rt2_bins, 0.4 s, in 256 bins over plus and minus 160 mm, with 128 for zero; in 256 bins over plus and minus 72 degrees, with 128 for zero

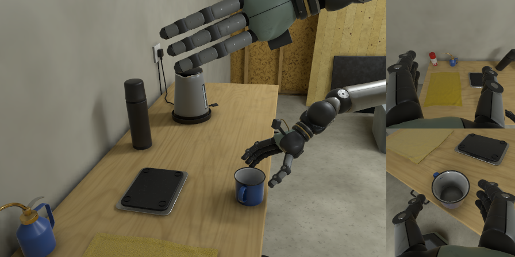R 404 376 88, 13 81 -58, 99 -16 0, 105, tips 0 -62 145, 23 61 147, 0 61 147, -23 61 147. L 236 669 527, 64 68 -36, 71 -70 -9, 126, tips 0 76 145, 23 -74 147, 0 -74 147, -23 -74 147. Camera -198 916 632, 78 -43 -45, -50 -86 -5

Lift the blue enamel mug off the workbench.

0 129 134 121 128 128 128 42 128 128 128 128 128 128 128 128 128 128 128 128 128 128 128 128 128 128 0 128 128 128 128 128 128 128 128 128 128 128 128
